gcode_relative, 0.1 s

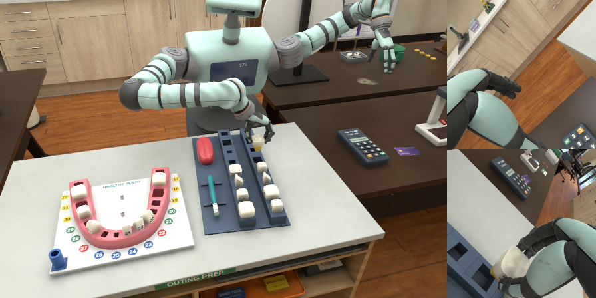R 491 -20 117, 0 0 -100, 7 100 0, 32, tips 13 16 104, 18 61 105, 4 61 105. L 417 415 293, 0 0 -100, -100 0 0, 81, tips 13 10 103, 18 -89 104, 3 -90 105. Base. Camera 1347 -363 733, -79 21 -58, 26 97 0

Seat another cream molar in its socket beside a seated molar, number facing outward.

T1 G91 G1 X-0.3 Y-10.1 Z5.1 A0.0 B-0.1 C5.7 S17.4
